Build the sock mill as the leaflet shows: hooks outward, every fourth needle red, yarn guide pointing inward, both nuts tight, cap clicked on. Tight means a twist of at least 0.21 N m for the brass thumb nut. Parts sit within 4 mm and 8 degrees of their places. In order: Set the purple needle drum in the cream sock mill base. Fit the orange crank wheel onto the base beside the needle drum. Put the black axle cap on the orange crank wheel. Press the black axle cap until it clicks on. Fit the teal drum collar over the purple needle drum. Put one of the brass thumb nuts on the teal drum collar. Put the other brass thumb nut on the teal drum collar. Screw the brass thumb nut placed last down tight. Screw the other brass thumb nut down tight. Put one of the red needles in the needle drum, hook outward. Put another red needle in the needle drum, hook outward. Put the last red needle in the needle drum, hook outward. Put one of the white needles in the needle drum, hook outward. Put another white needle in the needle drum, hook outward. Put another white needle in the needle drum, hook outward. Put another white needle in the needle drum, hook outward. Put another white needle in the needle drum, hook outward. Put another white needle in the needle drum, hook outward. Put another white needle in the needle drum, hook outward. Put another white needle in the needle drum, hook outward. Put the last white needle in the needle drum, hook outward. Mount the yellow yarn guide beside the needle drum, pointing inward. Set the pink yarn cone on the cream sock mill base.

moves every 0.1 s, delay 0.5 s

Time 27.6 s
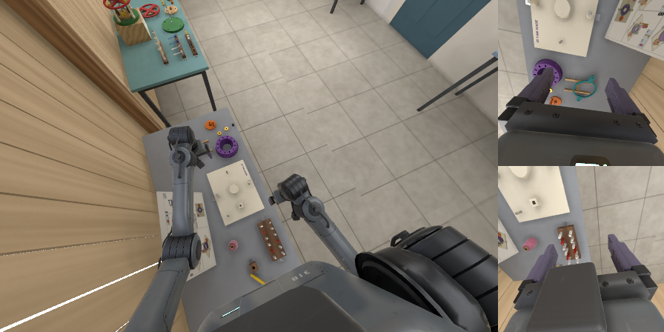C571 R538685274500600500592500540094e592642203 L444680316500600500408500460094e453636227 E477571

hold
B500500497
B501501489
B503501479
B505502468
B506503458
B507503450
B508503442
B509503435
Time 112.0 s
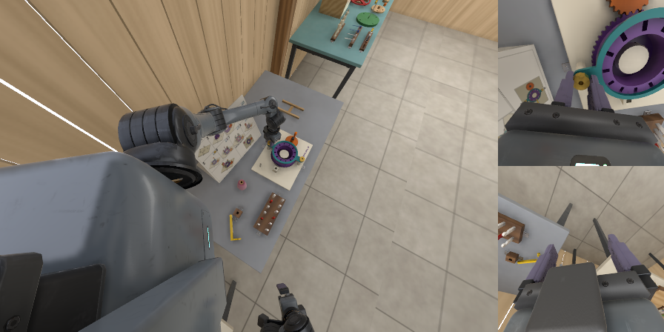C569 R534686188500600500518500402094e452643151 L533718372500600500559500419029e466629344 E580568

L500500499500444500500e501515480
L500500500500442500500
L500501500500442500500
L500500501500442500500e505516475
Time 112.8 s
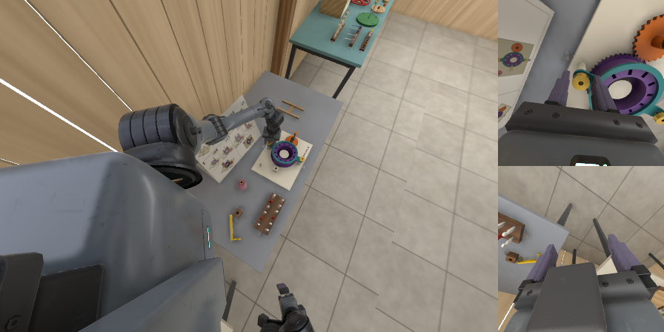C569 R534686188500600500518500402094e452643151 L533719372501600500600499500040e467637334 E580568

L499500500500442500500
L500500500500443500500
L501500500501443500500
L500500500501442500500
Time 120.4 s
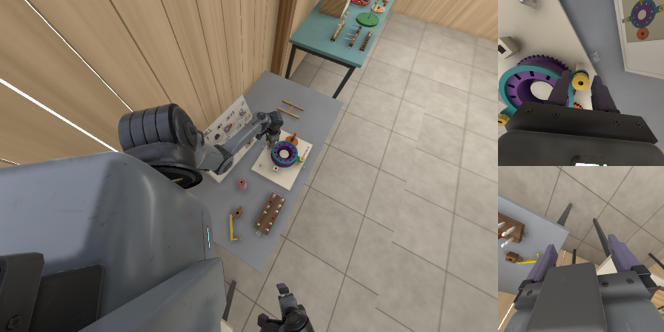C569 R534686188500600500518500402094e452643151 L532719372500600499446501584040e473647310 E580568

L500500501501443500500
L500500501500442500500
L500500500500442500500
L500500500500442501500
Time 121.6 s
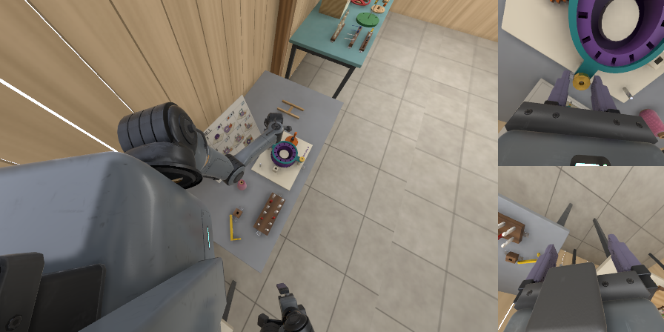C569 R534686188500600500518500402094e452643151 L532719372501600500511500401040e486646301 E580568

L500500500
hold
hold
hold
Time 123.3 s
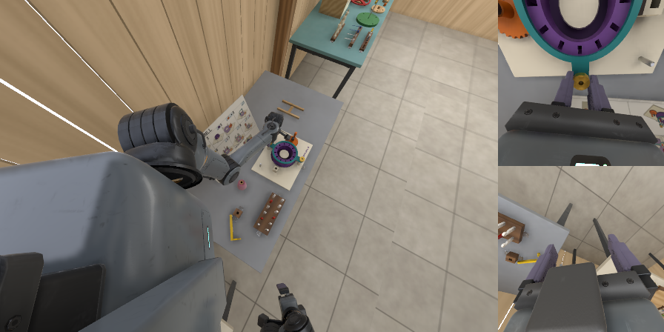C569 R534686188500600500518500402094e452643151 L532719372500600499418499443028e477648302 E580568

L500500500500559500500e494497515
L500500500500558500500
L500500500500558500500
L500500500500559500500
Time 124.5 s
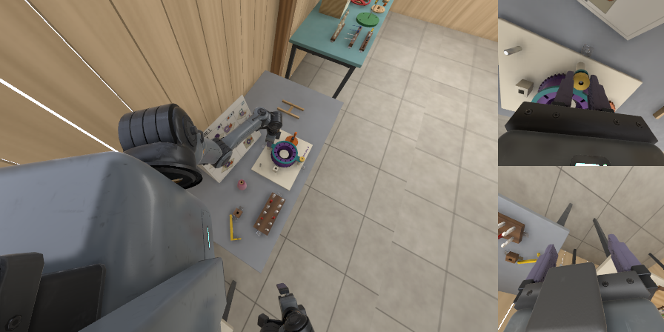C569 R534686188500600500518500402094e452643152 L533719372500600500550500586028e470642323 E580568

L500500501500558500500
L500500501500558500500
L500500501500555500512e498486516
L500500501500534500500
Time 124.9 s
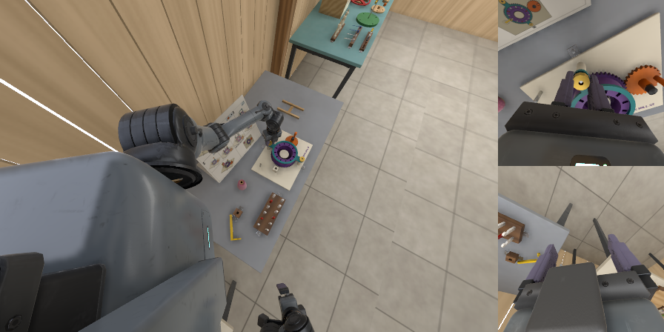C569 R534686188500600500518500402094e452643152 L533719372500600500599500514028e467636335 E580568

L500500501500511500500
hold
L500500500500500500500
hold
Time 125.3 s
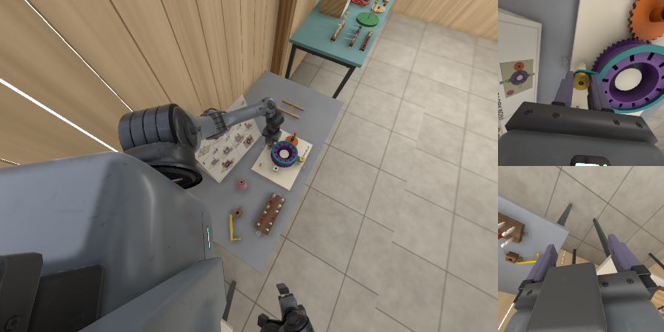C569 R534686188500600500518500402094e452643151 L532719372500600500574500433028e466629343 E580568

L500500500500496500500
L500500500500475500500
L500500500500453500500
L500501499500444500500e501515481
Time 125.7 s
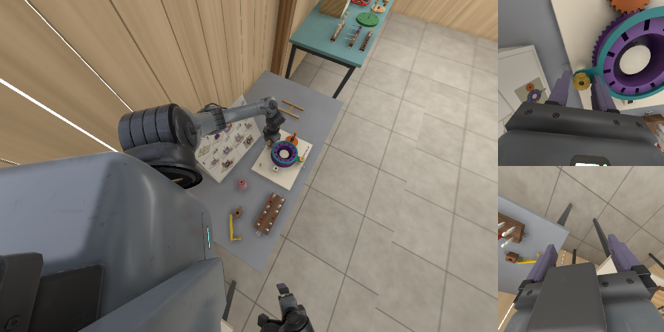C569 R534686188500600500518500402094e452643151 L532719372500600500559500419040e466629344 E580568

L500500500500442500500
L500500500500441500500e503516477
L501500501501442500500
L500501499500442500500
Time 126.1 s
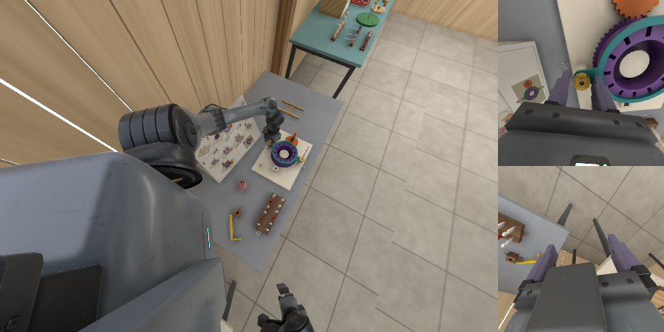C569 R534686188500600500518500402094e452643151 L532719372500600500578500438040e466631341 E580568

L500500499500442500500e506515472
L500500500500442500500
L500500500500442501500
L500500501501443501500
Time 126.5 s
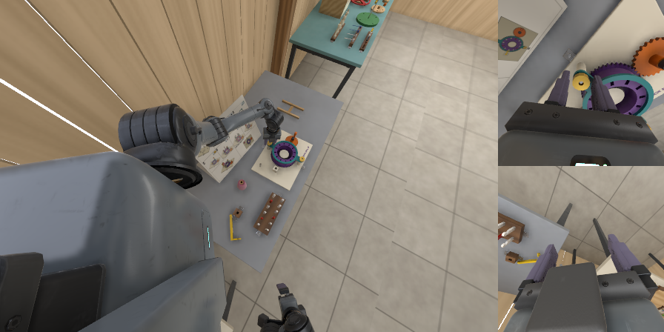C569 R534686188500600500518500402094e452643151 L532719372500600500597500522040e468638332 E580568

L501500500501442500500
L500500499500442500500
L500500500500443500500
L501500501501443500500
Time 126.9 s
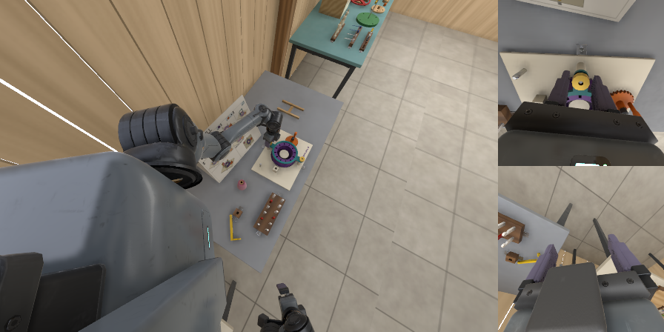C569 R534686188500600500518500402094e452643151 L532719372500600500543500590040e471644320 E580568

L500500500501442501500
L500500499500442501500
L501500500500442500500
L500500501501442500500
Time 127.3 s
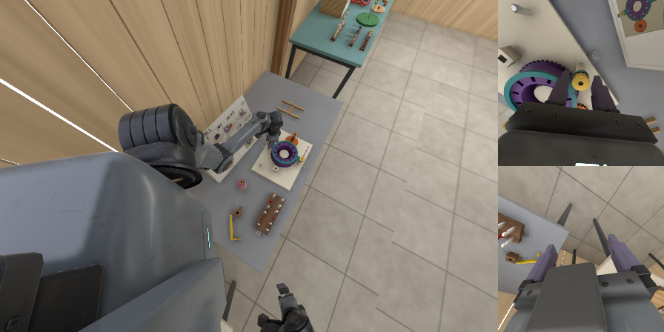C569 R534686188500600500518500402094e452643151 L532719372500600499456501590040e473647310 E580568

L500500501501442500500
L500500500500443500500
L500500500500443500500
L500500500500442501500
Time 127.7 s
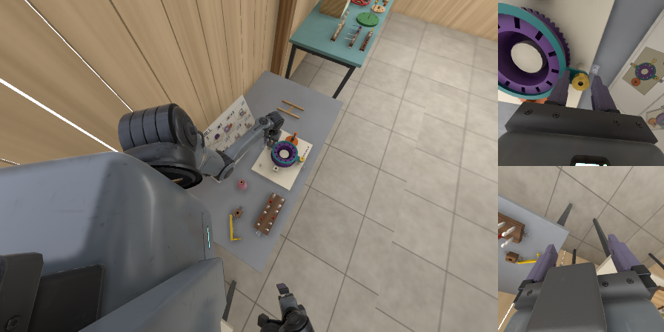C569 R534686188500600500518500402094e452643151 L532719372500600499402500522040e475648304 E580568

L500500500500442501500
L500500500500442500500
L500500500500442500500
L500500501500443501500e517494501
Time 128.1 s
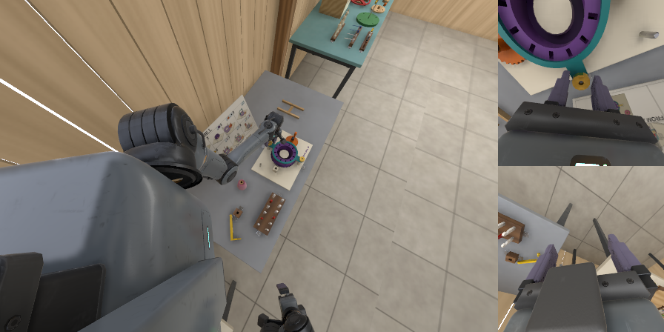C569 R534686188500600500518500402094e452643151 L532719372500600499422500438040e479648302 E580568

L500500501500447501460
L499500500500467501500
L500500499500489501500
L500500500
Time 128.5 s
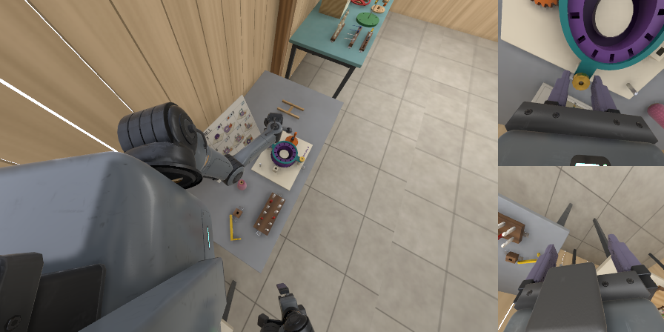C569 R534686188500600500518500402094e452643151 L532719372501600499500499400040e486646301 E580568

hold
hold
hold
hold
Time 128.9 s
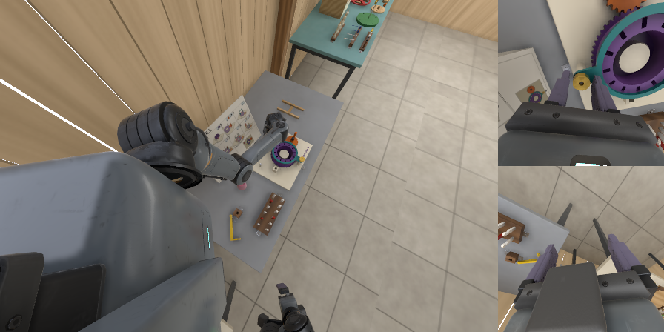C569 R534686188500600500518500402094e452643151 L532719372501600500559499419031e491644301 E580568

L500500500500525500500
L500500500500549500500
L500500500500557500500
L500500500500558500500
L500500500500559500500
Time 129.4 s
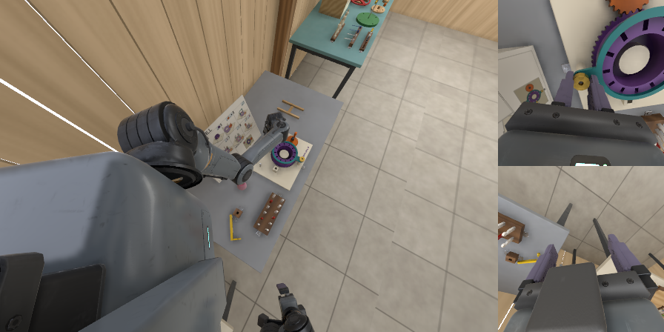C569 R534686188500600500518500402094e452643151 L532719372500600500559500419028e491644302 E580568

L500500500500559500500
L500500500500559500500
L500500500500558500500
L500500501500558499500
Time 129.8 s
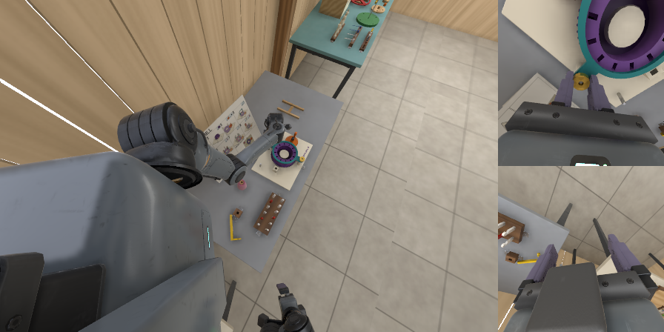C569 R534686188500600500518500402094e452643151 L533719372500600499483499402028e483647302 E580568

L500500501500559499500
L500500501500559500500
L500500501500558500500
L500500501500558500500
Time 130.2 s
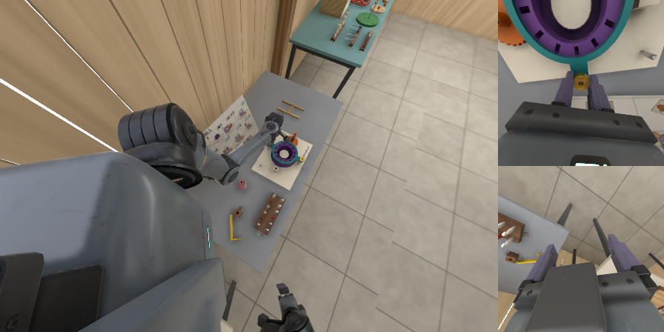C569 R534686188500600500518500402094e452643151 L532720372499600500413499452028e477648303 E580568

L500500501500558500500e493498515
L500500501500559499500
L500500501500558499500
L500500501500558500500
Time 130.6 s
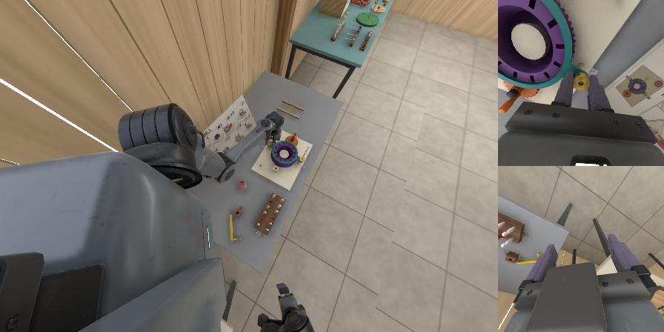C569 R534686188500600500518500402094e452643152 L532720372499600500407500538028e474648305 E580568

L500500501500558500500
L500500501500559500500
L500500501500559500500
L500500500500558500500
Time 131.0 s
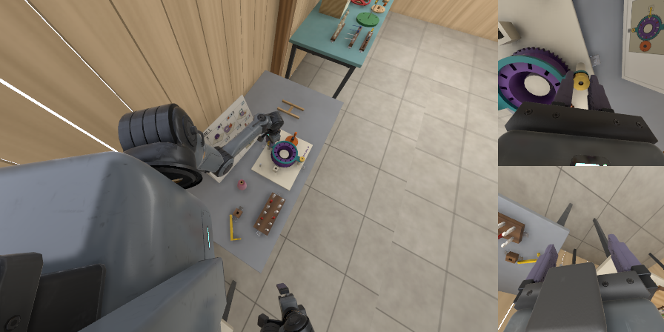C569 R534686188500600500518500402094e452643152 L532719372500600500471500596028e472646312 E580568

L500500500500558500500
L500500500500558500500
L500500500500558500500
L500500500500558500500
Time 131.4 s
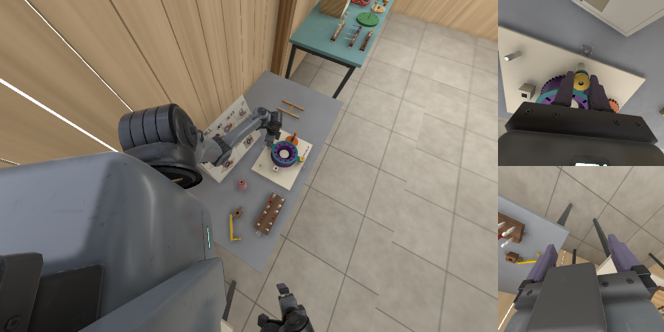C569 R534686188500600500518500402094e452643152 L532719372500600500556500583028e470642323 E580568

L500500500500559500500e497486519
L500500500500559500500
L500500500500558500500
L500500500500557500500
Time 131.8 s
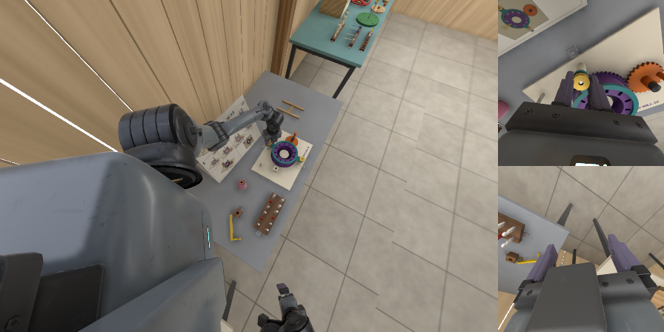C569 R534686188500600500518500402094e452643151 L533720372500600500600500509028e467636335 E580568

L500500500500553500500e500488513
L499500500500534500500
L499500500500513500500
hold
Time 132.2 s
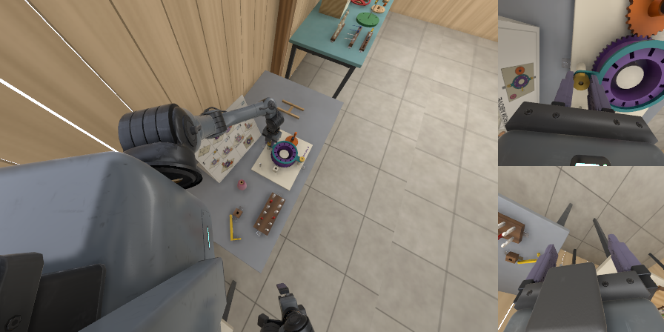C569 R534686188500600500518500402094e452643151 L533720372500600500569500428028e466629344 E580568

hold
L500500501500501500513
hold
L500500501500500500500
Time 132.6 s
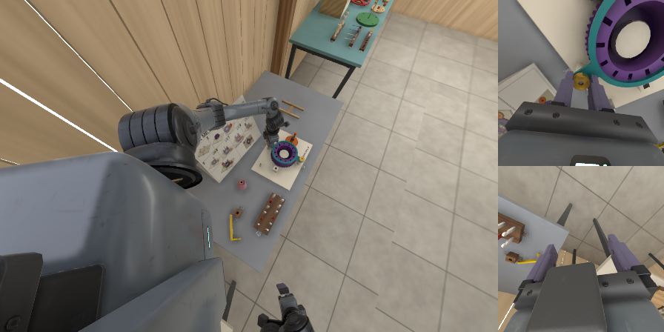C569 R534686188500600500518500402094e452643151 L532720372500600500525500403029e466626347 E580568

L500500500
L500498499500499500500
L501487498500495500500
L502477498500487500500
L503481496500470500500
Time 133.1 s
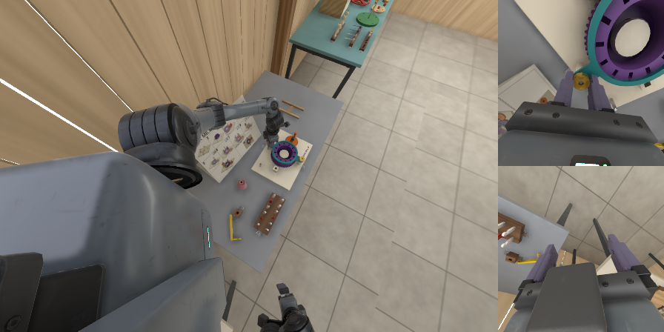C569 R534686188500600500518500402094e452643151 L532720372500600500524500403041e466625347 E580568

L504492492500455500500e502513486
L505499489500449500500e505517481
L506501489500448500503e506516482
L506500491500448500500e507515482
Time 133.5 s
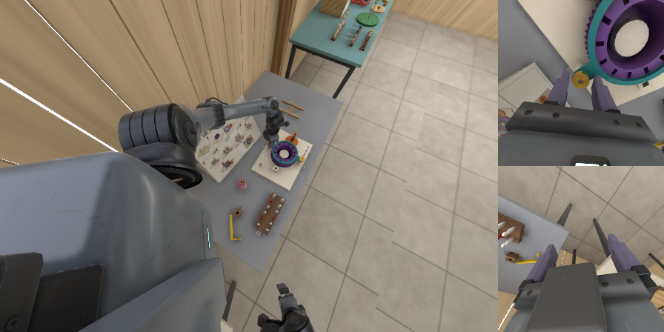C569 R534686188500600500518500402094e452643151 L533716371500600500530500405042e465625348 E580568

L505500490500448500500e507514480
L506501489500448500500e508514479
L506501490500448500500e509514477
L506500491500448500500e510514476
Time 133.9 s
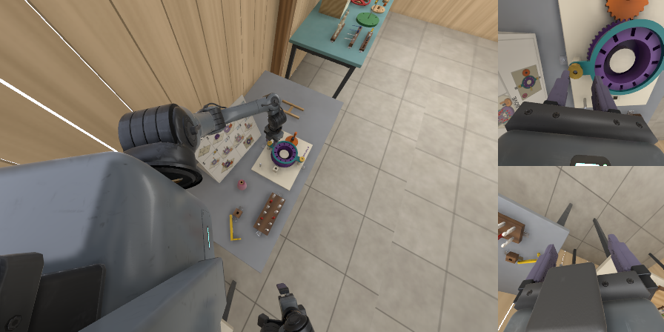C569 R534686188500600500518500402094e452643151 L535712368501600500583500445042e466631341 E580568

L506500491500448500500e510513474
L506500490500448500500e512517462
L506500490500448500500e512519449
L505501489500448500500e506516453
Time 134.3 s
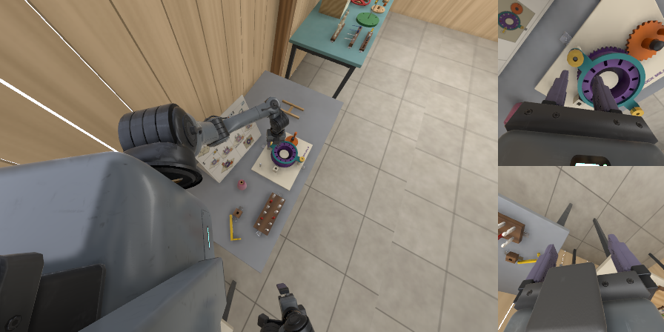C569 R534686188500600500518500402094e452643151 L537712363500600500598500522045e470638332 E580568

L504501490500449501500e500510467
L504500492501449501500e497506477
L505500491501448500500e495504482
L506500490500448500500
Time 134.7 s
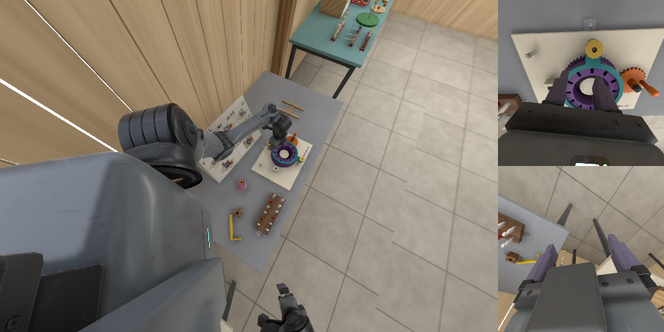C569 R534686188500600500518500402094e452643151 L540712359501600500552499585045e475645315 E580568

L506500490500449500500
L506500490501449500500
L506500488501449500500
L512499480501450500500
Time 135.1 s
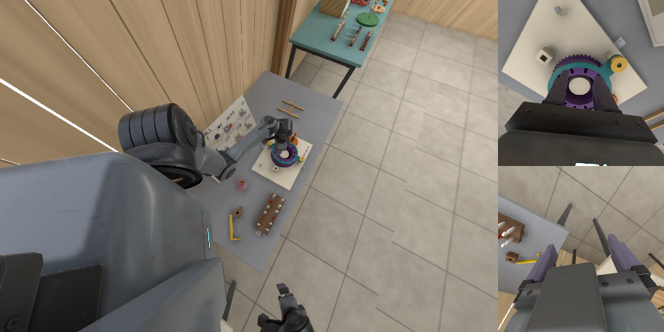C569 R534686188500600500518500402094e452643151 L542712355499600500475500597045e475648303 E580568

L518497470500454500500
L524495458500472500500
L528494449500490500500
L530493446
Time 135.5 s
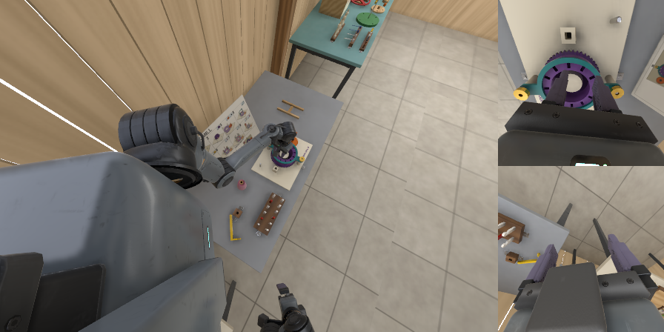C569 R534686188500600500518500402094e452643151 L544712350499600500413500550045e473649297 E580568

L531493446500500499500
L531493446
L532492445500500500500
L532492445
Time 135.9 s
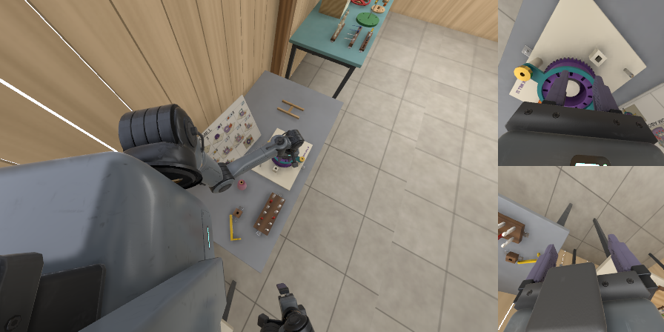C569 R534686188500600500518500402094e452643151 L553711335499600500400499497045e474650293 E580568

L531493446
L530493446
L529493448
L525494456
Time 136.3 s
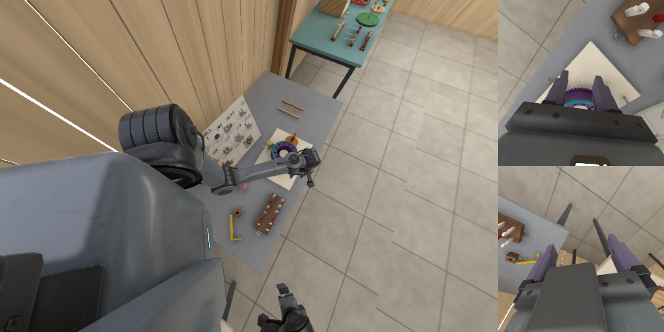C569 R534686188500600500518500402094e452643151 L567708311500600500400500496045e480648291 E580568

L518496468
L509498484
L503499495
hold
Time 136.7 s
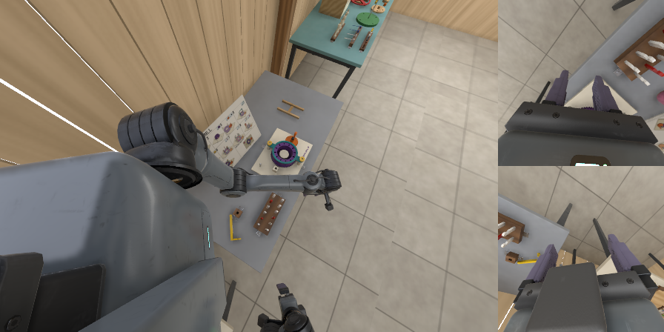C569 R534686188500600500518500402094e452643151 L581704286500600500400500496045e493645286 E580568

hold
B501500501
B504502508
B511505522
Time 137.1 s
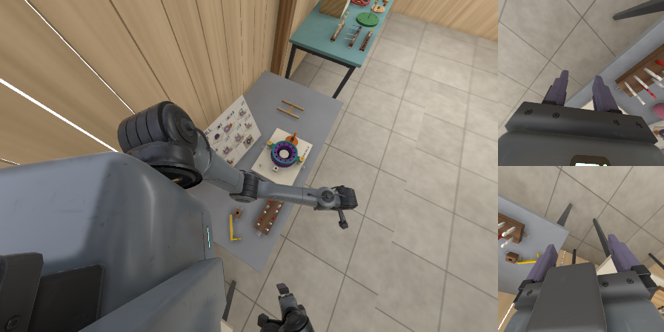C569 R534686188500600500518500402094e452643151 L588703275500600500400500496045e498642283 E580568

B518509538
B524512552
B528515561
B531516566
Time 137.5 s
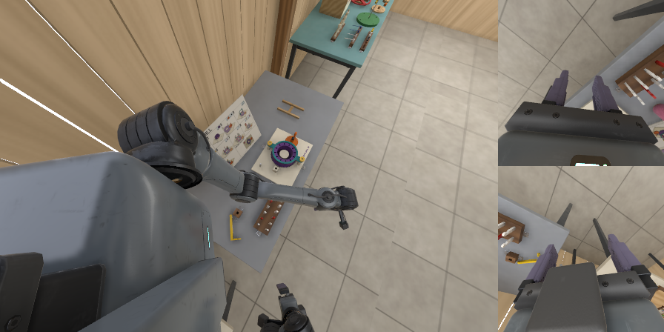C569 R534686188500600500518500402094e452643152 L588703275500600500400500496045e498642283 E580568

B531517567
B530516565
B527514558
B522511548
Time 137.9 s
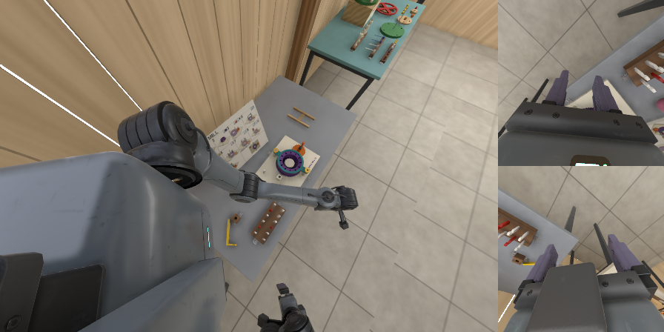C569 R534686188500600500518500402094e452643152 L588703275500600500400500496045e498642283 E580568

B516508535
B509505519
hold
hold
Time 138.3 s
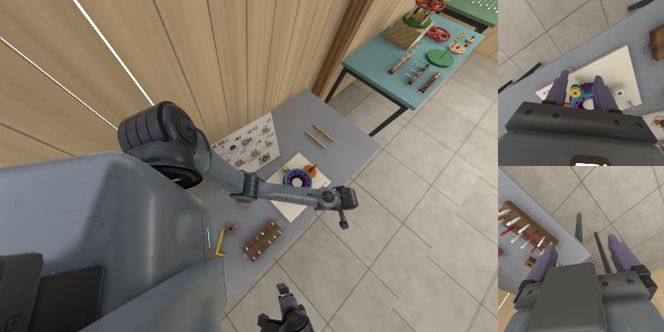C569 R534686188500600500518500402094e452643151 L588703275500600500400500496045e498642283 E580568

hold
hold
hold
hold
